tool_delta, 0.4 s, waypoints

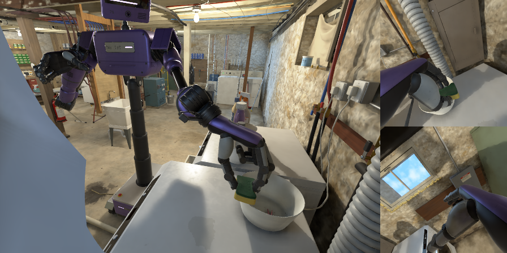R -670 78 959, 64 36 -68, -74 3 -68, 168, tips 26 -19 216, 37 182 218, 7 183 219, -22 184 213, -49 181 180. L 192 390 454, 14 95 -29, -94 21 25, 43, tips 26 -45 218, 42 -113 220, 11 -114 220, -17 -71 113, -38 -69 102. Camera 1585, 0 38 92, 100 -1 0

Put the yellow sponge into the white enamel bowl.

R500500499500500500500t500500500i500500500r500500500l500500500 L459429503501500499485t500495500i500502500m500503498r500500500l500500500
